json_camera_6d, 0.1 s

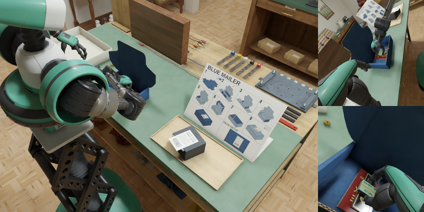R -200 -84 1480, 1 71 71, 66 -54 53, 25, tips 14 26 124, 23 66 125, 6 66 125, -10 42 56, -22 42 51. L -459 -265 1406, 0 70 71, -100 -3 3, 96, tips 15 12 123, 24 -106 124, 6 -106 125, -10 -40 66, -22 -39 60. Base. Camera 1847, 0 -71 -71
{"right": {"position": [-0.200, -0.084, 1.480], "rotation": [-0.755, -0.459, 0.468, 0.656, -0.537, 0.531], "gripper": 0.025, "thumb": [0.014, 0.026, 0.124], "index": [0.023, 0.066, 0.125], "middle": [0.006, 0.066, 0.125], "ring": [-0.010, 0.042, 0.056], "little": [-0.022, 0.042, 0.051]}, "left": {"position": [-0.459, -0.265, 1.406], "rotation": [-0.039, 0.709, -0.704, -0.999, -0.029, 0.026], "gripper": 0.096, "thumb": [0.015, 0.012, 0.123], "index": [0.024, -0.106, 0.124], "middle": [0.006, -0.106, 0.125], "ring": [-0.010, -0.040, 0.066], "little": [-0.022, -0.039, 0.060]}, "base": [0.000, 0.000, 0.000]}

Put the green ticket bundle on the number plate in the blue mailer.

{"right": {"position": [-0.200, -0.084, 1.480], "rotation": [-0.755, -0.459, 0.468, 0.656, -0.537, 0.531], "gripper": 0.012, "thumb": [0.014, 0.027, 0.124], "index": [0.023, 0.066, 0.125], "middle": [0.006, 0.066, 0.124], "ring": [-0.010, 0.042, 0.056], "little": [-0.021, 0.041, 0.051]}, "left": {"position": [-0.459, -0.265, 1.406], "rotation": [-0.039, 0.709, -0.704, -0.999, -0.029, 0.026], "gripper": 0.096, "thumb": [0.015, 0.012, 0.123], "index": [0.024, -0.106, 0.124], "middle": [0.006, -0.106, 0.125], "ring": [-0.010, -0.040, 0.067], "little": [-0.021, -0.039, 0.060]}, "base": [0.000, 0.000, 0.000]}
